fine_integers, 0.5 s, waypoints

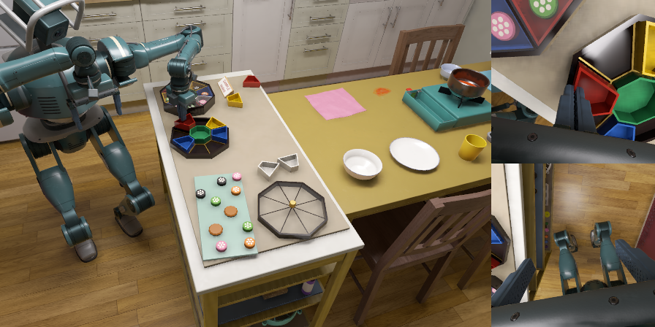R 352 21 254, 0 0 -100, 0 -100 0, 110. L 263 343 63, 0 0 -100, 99 16 0, 2. Base. Camera 1279 -212 937, -54 47 -70, 62 78 5
35172,2126,25390,-31409,14,-3,11000,26289,34299,6293,-20324,-23940,5,172,0,0,0

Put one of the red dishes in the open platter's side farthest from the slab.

35184,2117,25380,-31413,14,3,11000,26128,34337,4829,-20329,-23937,4,0,-5,18,-4
